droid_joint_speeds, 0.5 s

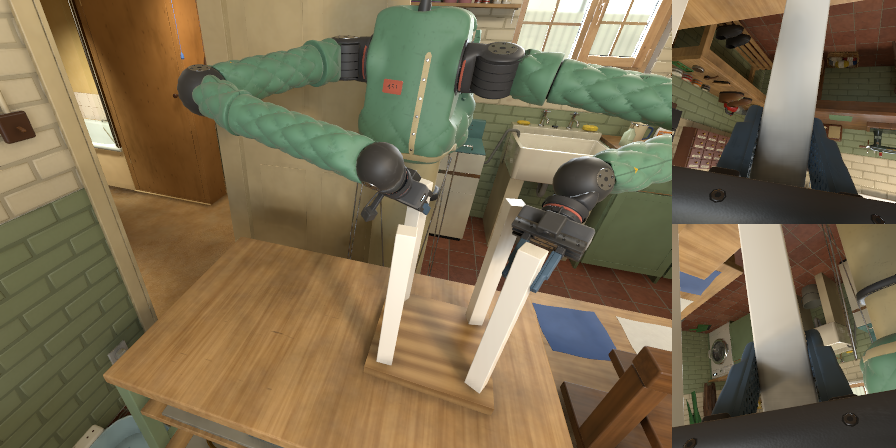R joints 86 20 -97 104 -47 73 96, 543 157 336, -70 29 -66, -38 -92 0, 36. L joints 70 80 -82 126 49 -39 41, 718 375 337, 71 -30 -64, 39 92 0, 36. Torso joints 931. Camera 1242 252 700, -78 -34 -53, -41 91 3

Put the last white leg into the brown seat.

[0.00, 0.10, -0.02, 0.11, -0.06, -0.30, 0.26, 0.77, 0.06, 0.02, -0.06, -0.11, 0.60, 0.22, -0.77, 1.00, -0.001]
